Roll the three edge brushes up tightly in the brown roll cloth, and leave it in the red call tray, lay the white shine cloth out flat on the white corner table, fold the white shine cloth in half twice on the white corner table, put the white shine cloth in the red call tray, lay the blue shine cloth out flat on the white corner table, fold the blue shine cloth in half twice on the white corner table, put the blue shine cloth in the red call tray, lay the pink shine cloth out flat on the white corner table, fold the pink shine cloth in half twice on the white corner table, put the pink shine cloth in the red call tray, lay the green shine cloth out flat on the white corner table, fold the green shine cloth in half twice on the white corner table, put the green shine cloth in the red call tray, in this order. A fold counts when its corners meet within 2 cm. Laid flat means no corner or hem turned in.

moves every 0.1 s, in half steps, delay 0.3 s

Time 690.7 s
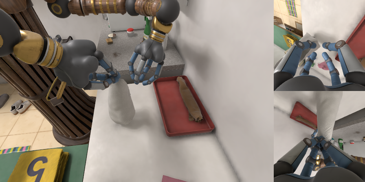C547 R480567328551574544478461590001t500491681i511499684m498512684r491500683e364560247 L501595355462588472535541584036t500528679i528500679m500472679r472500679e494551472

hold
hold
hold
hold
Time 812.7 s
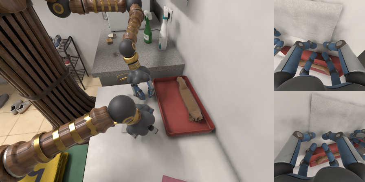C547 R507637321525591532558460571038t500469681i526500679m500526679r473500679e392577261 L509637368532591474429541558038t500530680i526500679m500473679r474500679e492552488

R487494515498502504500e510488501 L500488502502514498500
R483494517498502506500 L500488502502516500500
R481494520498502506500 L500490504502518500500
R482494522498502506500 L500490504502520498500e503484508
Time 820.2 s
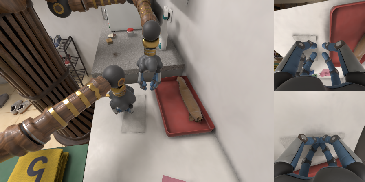C547 R481640347503598521572484568002t500488675i510499674m500510675r490499674e401572264 L513624373496597476572519566034t500527679i526500679m500473679r474500679e492539490

R504496500492502495500t500485504m500519505
R504496502491502493500
R506496502491502493500
R506496500489502493500t500499500
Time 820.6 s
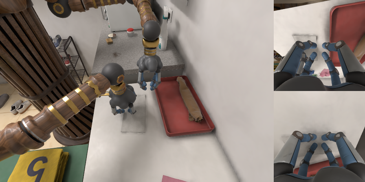C547 R482639347506599516572485567041t500469678i530500678m500530678r470500678e402570264 L513624373496597476572519566034t500527679i526500679m500473679r474500679e492539490

R506496500487500493500
R506496502487502493500
R506496502489502493500
R506498500491502493500
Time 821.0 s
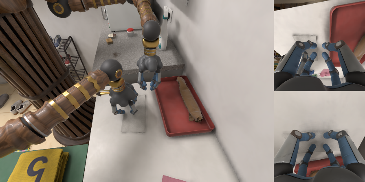C547 R484639347512599508572486568046t500467679i533500679m500533679r467500679e404568265 L513624373496597476572519566034t500527679i526500679m500473679r474500679e492539490

R504498500491502493500e512484505
R502498500492500495500
R502496500494500494500
R500498502496502496500
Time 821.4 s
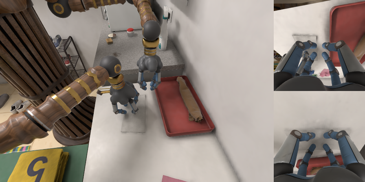C547 R486638346517599501572487568046t500467679i533500679m500533679r467500679e407565266 L513624373496597476572519566034t500527679i526500679m500473679r474500679e492539490

R500502500
R500504500
R498506500
R498508502
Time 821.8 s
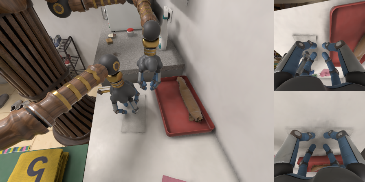C547 R486638346519598497573488568046t500467679i533500679m500533679r467500679e408564267 L513624373496597476572519566034t500527679i526500679m500473679r474500679e492539490

R498508502
R498508500
R498506500
R498506500
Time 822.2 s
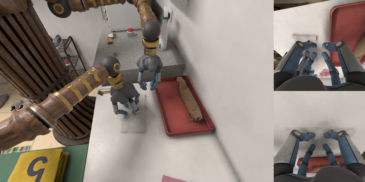C547 R487640346519598497573488568046t500467679i533500679m500533679r467500679e408565267 L513624373496597476572519566034t500527679i526500679m500473679r474500679e492539490

R498504502
R498504500
hold
Ri501499501
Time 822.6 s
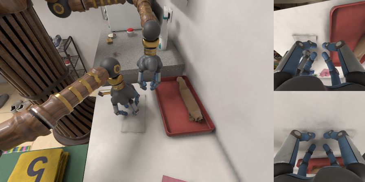C547 R486642346519598497573488568046t500467679i533500678m500533679r467500679e408566267 L513624373496597476572519566034t500527679i526500679m500473679r474500679e492539490

Rt500499501
hold
Ri501499501m500499500r501500500
R498506500t500502499i497499499m500495498r504500498
R496508500t500505498i492499497m500490496r509500497
R496508500500498500500t500510496i486500494m500484493r515500493
R496508500t500513494i481500490m500480490r520500490
Rt500514493i480500489m500480489r521500489
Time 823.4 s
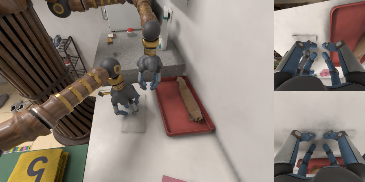C547 R486642346519598497573488568038t500471677i529500677m500529677r471500677e407566267 L513624373496597476572519566034t500527679i526500679m500473679r474500679e492539490

R496502502i485500492
R494500502t500506498i491500496m500491496r509500496
hold
R496500500t500506498i491500496m499491496r509501496
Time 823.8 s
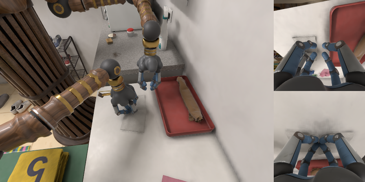C547 R486644346519598497572488568007t500484671i512500669m501511669r488499669e407567267 L513624373496597476572519566034t500527679i526500679m500473679r474500679e492539490

R496500500t500507497i490500495m500490495r510501495
R496500500i489500494m500489494r511501494
R494500500t500508496i488500494
Rm499489493r512502493
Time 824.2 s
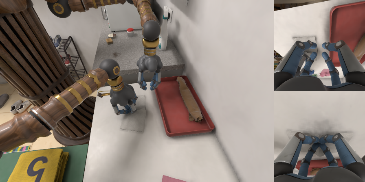C547 R485644346519598497572488568006t500485673i512500670m500511670r489499671e407567267 L513624373496597476572519566034t500527679i526500679m500473679r474500679e492539490

R496500500t500508496i487499493
R496500500m500488493
R496502500r513502492
R494502500t500509495i486499492m500487493
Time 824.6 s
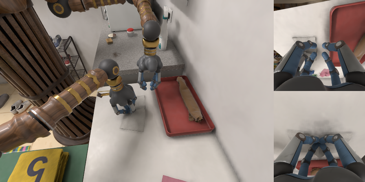C547 R485644346519598497572488568005t500485673i512501671m500510671r489498671e406567267 L513624373496597476572519566034t500527679i526500679m500473679r474500679e492539490

hold
R494502500m500487492r514502492
R494502502t500509495m500487492
R494502502i485499492
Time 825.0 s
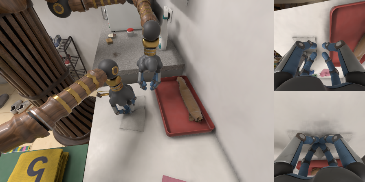C547 R484644346519598497572488568004t500486673i511501672m500510671r489498672e406567266 L513624373496597476572519566034t500527679i526500679m500473679r474500679e492539490

R494502502r514502491
R494500500t500510494m500486491
R494500500i484499490r515502490
R496498502r515502491
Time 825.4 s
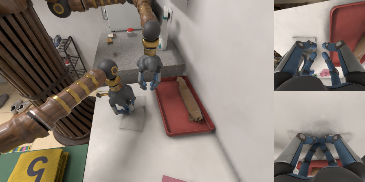C547 R483644346519598497572488568004t500486674i511501672m500510672r489498672e406567266 L513624373496597476572519566034t500527679i526500679m500473679r474500679e492539490

R498496502
R498494502t500510494
R498494500m501485491r515502490
R498494500
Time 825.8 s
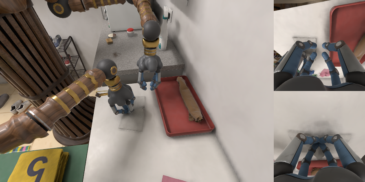C547 R483643346519598497572488568004t500486674i511501673m499510672r490498673e406567266 L513624373496597476572519566034t500527679i526500679m500473679r474500679e492539490

hold
Rt500510494
hold
hold
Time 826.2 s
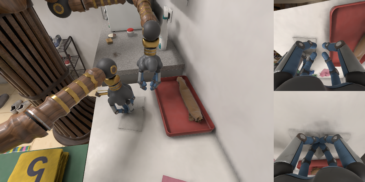C547 R483642346519598497572488568002t500487674i511501673m500509672r490498672e405566266 L513624373496597476572519566034t500527679i526500679m500473679r474500679e492539490

Ri483499490r515502490
hold
hold
hold
Ri483499489
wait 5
R498500502500500496500 L498498498500500502500t500504500i505500500m500495500r495500500
R498500502499500492500 L498498494498498504500t500509500i510500500m500491500r491500500
R496500500499500490500 L499498492499498508500r491500500
R496498500499500488500 L499498492499498510500
R496498500501500486500 L499498490499496510500
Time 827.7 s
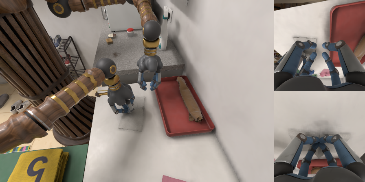C547 R483642346522598497572486568002t500487674i511501673m500509672r490498672e405567265 L512624372495597475572521567042t500531679i530500679m500470679r470500679e492539490

R496500500501500486500 L499498488499496510500
R496500500499500486500e483504489 L499498486499496512500
R496498500499500486500 L499500486499496512500
R496498500501500486500 L499500484499498510500
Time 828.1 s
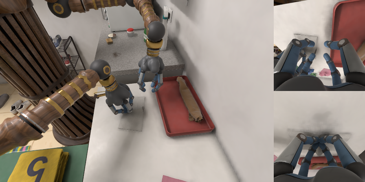C547 R483642346531595497570479568002t500487674i511501673m499509672r490498672e401569263 L512624370487596475568527568052t500536679i536500679m500464679r464500679e493542487

R496500502501500488500 L499498484501500510500
R496498500499500492500 L497498484503500510500
R498498500500500496500 L497500482503500508500
L497500482504500506500e503500462
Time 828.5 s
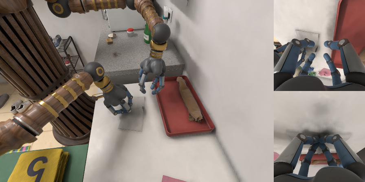C547 R482642346540592497568472568002t500487674i511501673m499509672r490498672e397570261 L512624366479594474564533569052t500536679i536500679m500464679r464500679e493546483

R498498502500500498500 L494502480506502506500
R498498502 L492504479509504507500
L490506477509504509500
L488508473509504509500
